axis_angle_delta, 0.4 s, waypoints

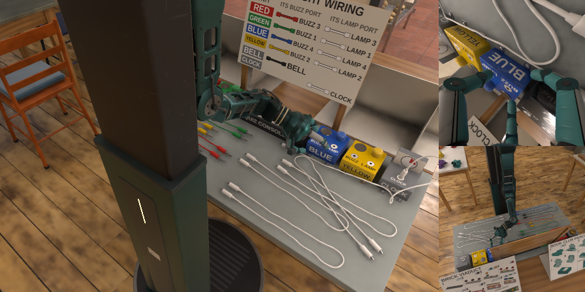R 382 -198 48, 52 -46 -72, 30 89 -35, 77, tips 0 -46 153, 40 23 152, -40 23 153. Base. Camera -417 -411 781, 57 43 -70, 60 -80 1

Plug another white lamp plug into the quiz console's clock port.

position: -1.9 2.5 -0.1; rotation: 0.68 0.73 0.03 0.1; gripper: 7.6; thumb: 0.0 0.0 0.0; index: 0.0 0.0 0.0; middle: 0.0 0.0 0.0
base: 0.0 0.0 0.0
